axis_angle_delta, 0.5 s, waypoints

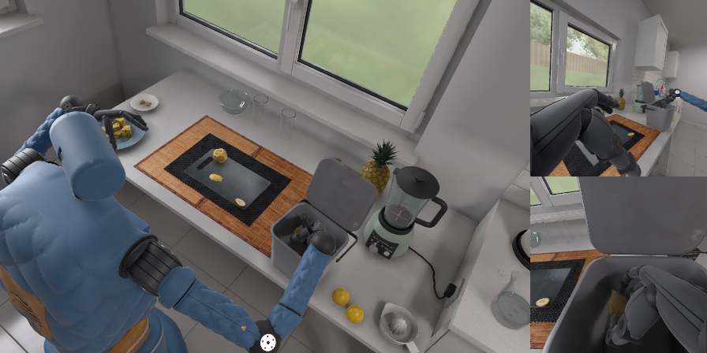R 544 -423 143, -1 64 -77, 94 -26 -23, 24, tips 17 19 107, 26 74 109, 6 45 65, -13 42 58. L 422 227 267, -10 -81 -57, -81 40 -43, 96, tips 17 13 122, 29 -106 123, 6 -107 125, -18 -107 121. Camera -219 -683 1241, 60 33 -73, 57 -81 10

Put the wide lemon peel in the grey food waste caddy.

right position: -0.1 -0.1 -2.4; rotation: -0.86 0.38 -0.34 0.1; gripper: 2.0; thumb: 0.0 0.1 -0.1; index: 0.0 -0.3 -0.1; middle: 0.0 -0.1 0.1; ring: 0.0 0.0 0.1
left position: 0.0 0.0 0.0
